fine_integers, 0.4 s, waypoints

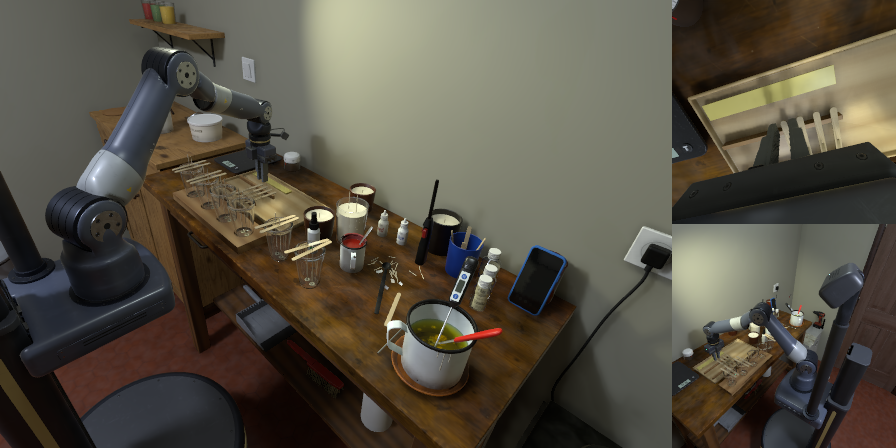R 606 172 49, 0 1 -100, -2 -100 -1, 16. Base. Camera -57 -816 618, 61 58 -54, 71 -70 4
60636,17219,4920,-31364,308,-25,1595,0,0,0

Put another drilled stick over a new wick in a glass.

60582,17360,2799,-31365,307,-24,1595,1,-2,1
